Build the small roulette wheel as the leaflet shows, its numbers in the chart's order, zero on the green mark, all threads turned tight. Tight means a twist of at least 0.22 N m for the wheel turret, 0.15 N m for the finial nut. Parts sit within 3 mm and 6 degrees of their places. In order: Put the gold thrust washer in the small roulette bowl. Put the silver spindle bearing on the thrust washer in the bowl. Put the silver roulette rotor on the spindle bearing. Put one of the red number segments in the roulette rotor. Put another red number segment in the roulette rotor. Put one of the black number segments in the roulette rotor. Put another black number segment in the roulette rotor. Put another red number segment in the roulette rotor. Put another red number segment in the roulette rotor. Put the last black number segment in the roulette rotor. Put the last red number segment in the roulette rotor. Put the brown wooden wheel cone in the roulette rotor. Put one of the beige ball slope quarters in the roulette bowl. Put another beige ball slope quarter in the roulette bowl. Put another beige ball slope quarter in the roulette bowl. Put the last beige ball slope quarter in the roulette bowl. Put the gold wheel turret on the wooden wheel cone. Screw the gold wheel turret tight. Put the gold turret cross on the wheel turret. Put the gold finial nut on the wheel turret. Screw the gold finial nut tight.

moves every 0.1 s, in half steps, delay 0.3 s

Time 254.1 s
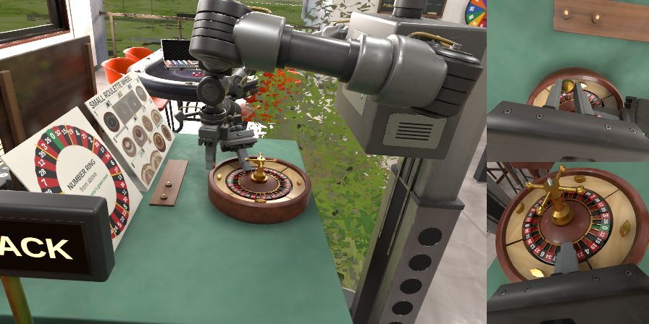C526 R513626486535567434412500453000e519554581 L488610463499600500511500599023e493516407

L584462521500488497500
L567470518499492498500
R500502500 L549476514499494498500
L533484508500496500500
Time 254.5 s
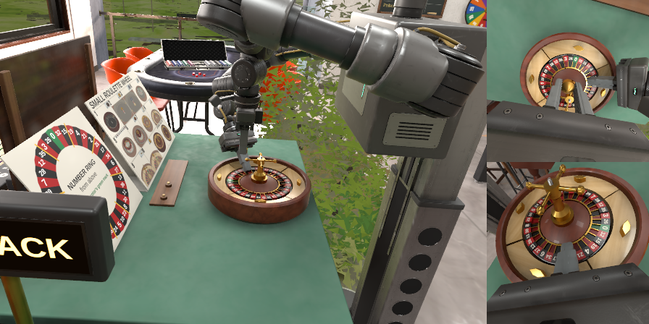C526 R513626486535567434412500453000e519554581 L507601468499600500503500600023e496505414

L518496504
L507508503
L501514502
L500514500
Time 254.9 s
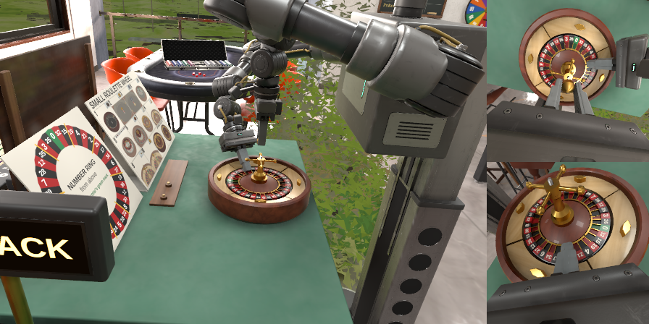C526 R513626486535567434412500453000e519554581 L519595471500600500497500600023e498502419

L500510500
hold
hold
hold
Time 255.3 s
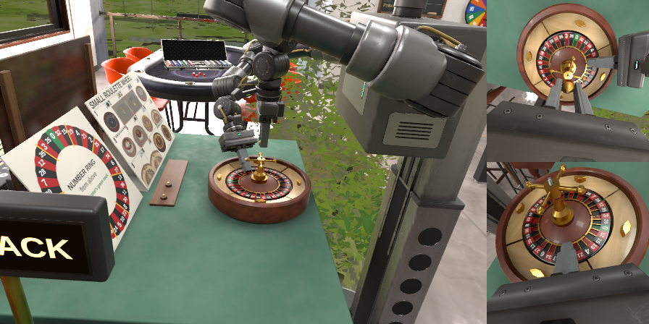C526 R513627486535567434412500453000e519554581 L521597471500600500497500600023e498504420

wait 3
L498508501
L498518501
L498532501
L497538500
L498532501
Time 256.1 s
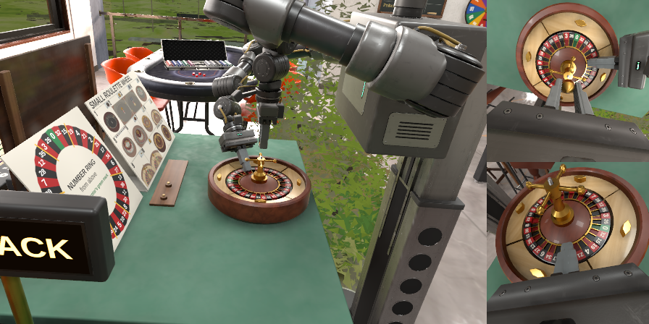C526 R513627486535567434412500453000e519554581 L521598471499600500497500600023e498504421

L500522500
L500514500
L500510500
hold
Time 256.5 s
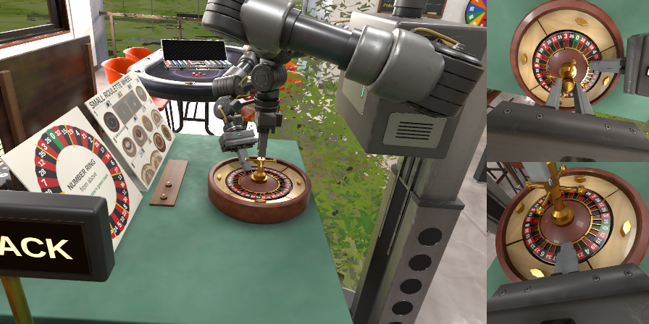C526 R513627486535567434412500453000e519554581 L520604471500600500497500600023e497510422

hold
L500504500500522500500
L498504501500548500500
L498504501500580500500e503486500
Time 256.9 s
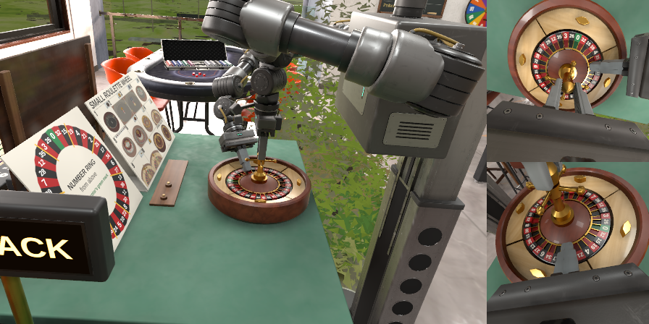C526 R513626486535567434412500453000e519554581 L520606471499600500497500600023e497511422

L500504500500602500500
L500504500500614500500
L500504500500618500500
L499504498500618500500
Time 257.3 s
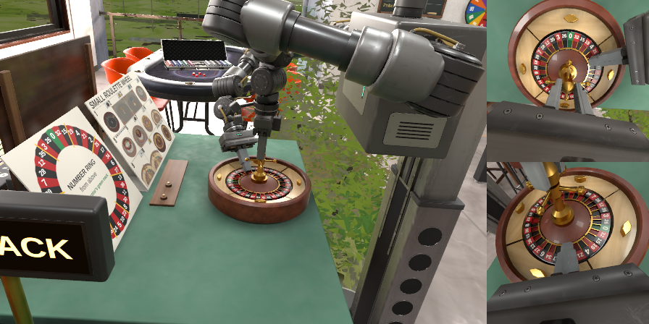C526 R513627486535567434412500453000e519554581 L520606472500600500525500597023e497510423

L499504498500618500500e507480507
L499504498498618501500
L499504498498618501500
L499504498498618501500
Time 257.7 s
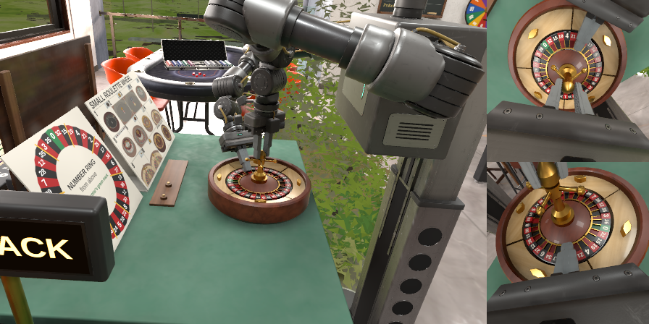C526 R513627486535567434412500453000e519554581 L520606472500600501586500551023e498507423

L499504498498618501500
L499504498498618501500
L499504498500620503500
L497504500501620502500e510482510
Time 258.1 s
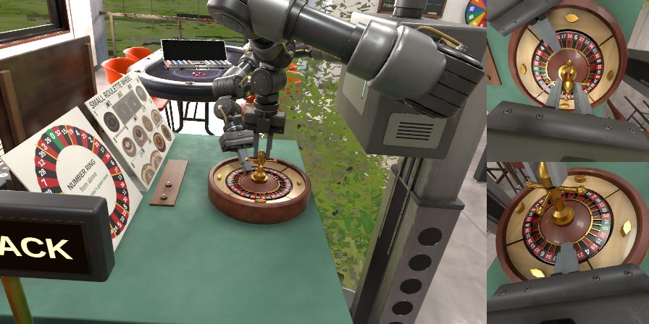C526 R513627486535567434412500453000e519554581 L521606472501600500597500474023e499504424

L497504500500618500500
L497504500500618500500
L497504500500614500500
L497504500501596502500
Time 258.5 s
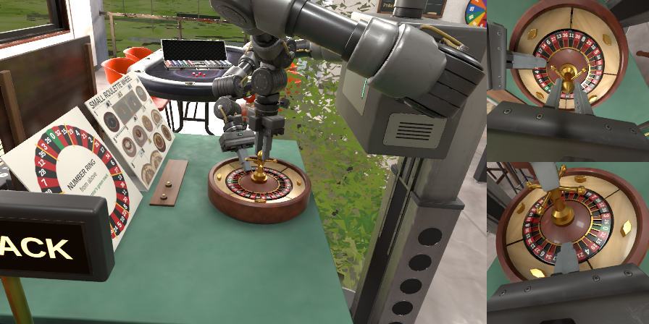C526 R513626486535567434412500453000e519554581 L521607472500600500548500412023e501501426

L497504500500572503500
L497504500500540503500
L497504500500518500500
hold
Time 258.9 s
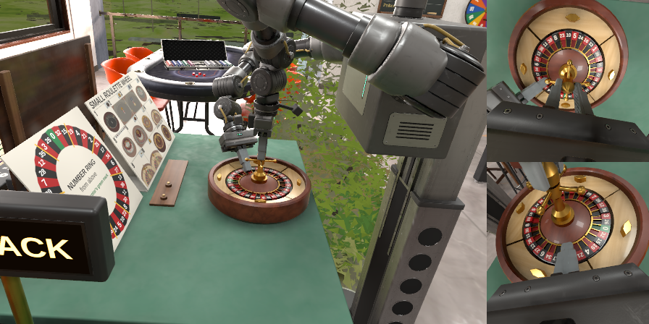C526 R513627486535567434412500453000e519554581 L521607471501600500483500401023e502498427

hold
hold
L497504500500500500512
hold
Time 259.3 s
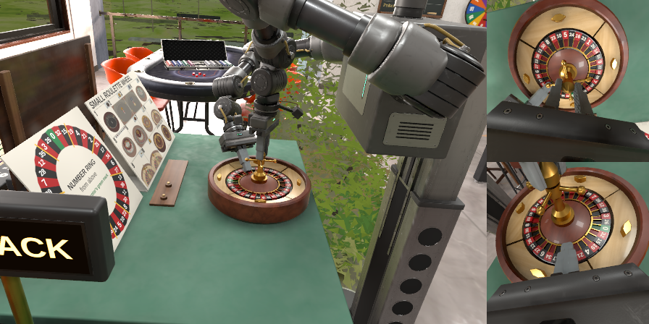C526 R513627486535567434412500453000e519554581 L521607471500600500459500409023e503497427

hold
hold
L500498500500488500500
L500498500500464500500
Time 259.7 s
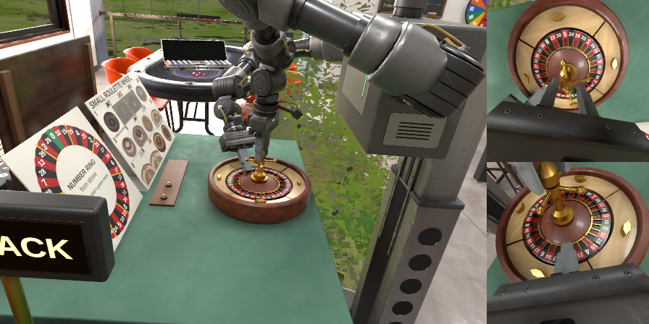C526 R513627486535567434412500453000e519554581 L520607471500600500459500409035e502498427

L500498500500434500500e500502500
L501500502500404500500
L501498502500386500500
L500498500500378500500
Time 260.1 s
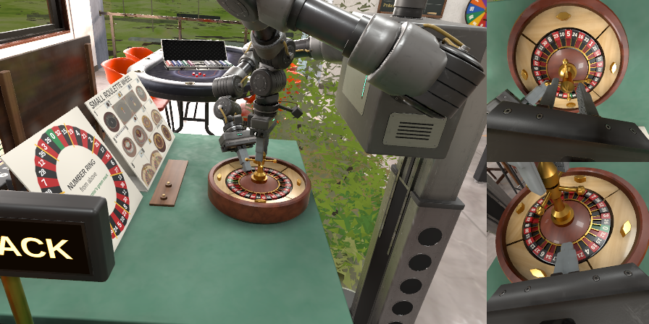C526 R513627486535567434412500453000e519554581 L520607471500600500473500404035e502498427

L498498501500378500500
L498500501500378500500
L500500500500376500500e495514496
L500500500500378500500
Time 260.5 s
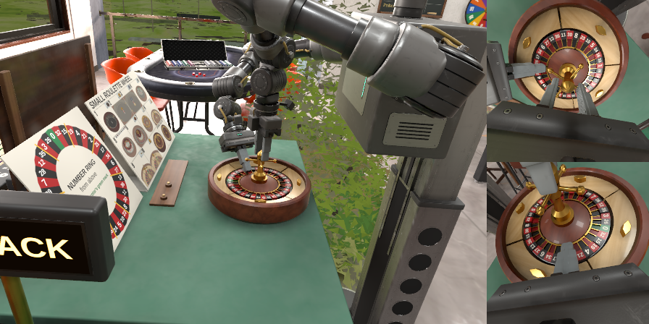C526 R513627486535567434412500453000e519554581 L520607471500600500547500412035e501500426

L500500500500376500500
L500500500500378500500
L500500500500378500500
L500500500500376500500e497514500
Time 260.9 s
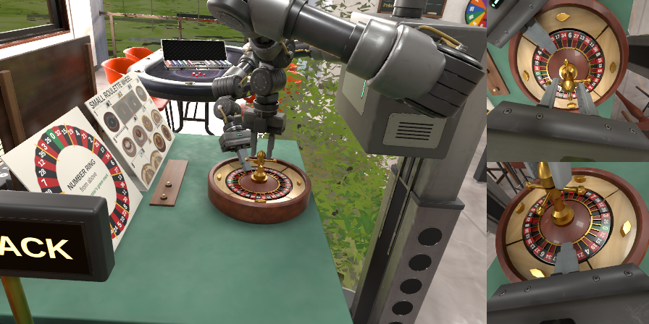C526 R513627486535567434412500453000e519554581 L520606472500600500597500476035e500503425

L500502500500376500500
L500500500500376500500
L500500500500378500500
L500500500500378500500
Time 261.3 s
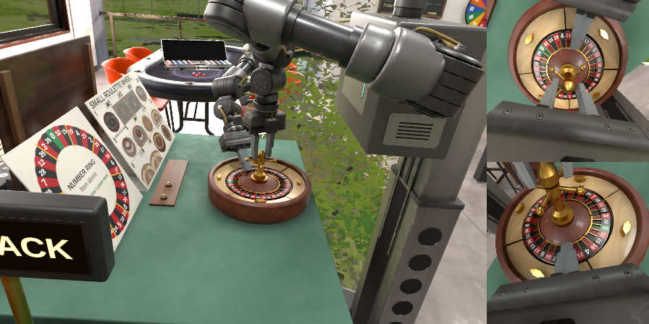C526 R513627486535567434412500453000e519554581 L520607472500600500588500547035e498507423

L500500500500376500500e498514501
L500500500500378500500
L501500502500378500500
L501500502500376500500e501502502
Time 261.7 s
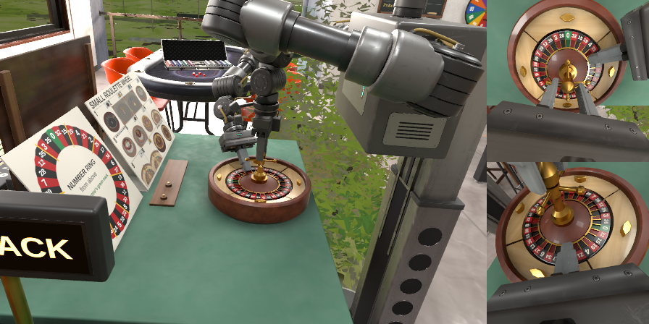C526 R513627486535567434412500453000e519554581 L520607472500600500514500599035e497511422

L500500500500376500500e506484505
L500500500500378500500
L500500500500378500500
L500500500500376500500
